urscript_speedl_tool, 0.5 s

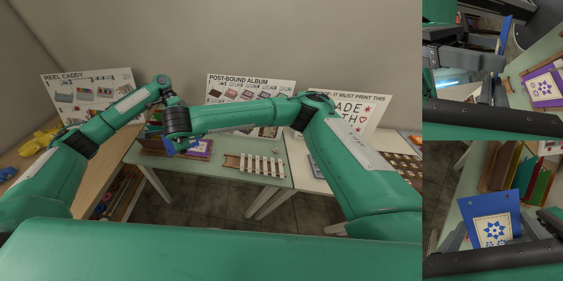R -133 423 355, -23 86 46, -38 -52 77, 99. L -101 411 402, 48 50 -72, -22 87 45, 5. Camera 1391, 0 77 64, 100 0 0

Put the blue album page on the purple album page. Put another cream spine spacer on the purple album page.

speedl(in_tool([0.000, 0.000, 0.000, 0.00, 0.00, 0.00]), a=5) # right
rq_move(37) # right
speedl(in_tool([0.000, 0.000, 0.000, 0.00, 0.00, 0.00]), a=5) # left
rq_move(214) # left
